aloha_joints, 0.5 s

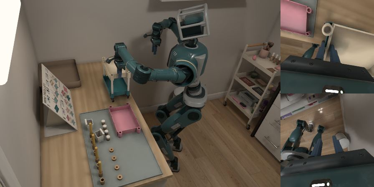R joints 107 58 -82 134 -69 99 49, 302 -197 223, 1 0 -100, 48 -88 0, 34. L joints 112 47 -100 100 -75 93 87, 463 218 212, 1 1 -100, 57 -82 0, 18. Torso joints 345. Base. Camera 66 1424 1049, 15 -77 -61, -97 -24 7
[1.948, 0.816, -1.753, 1.745, -1.315, 1.620, 1.523, 0.16, 1.867, 1.017, -1.438, 2.338, -1.198, 1.728, 0.858, 0.31, 0.345, 0.000, 0.000, 0.000]

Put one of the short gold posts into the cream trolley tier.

[1.996, 0.807, -1.720, 1.704, -1.272, 1.689, 1.504, 0.25, 1.867, 1.016, -1.438, 2.339, -1.197, 1.728, 0.858, 0.31, 0.345, 0.000, 0.000, 0.000]
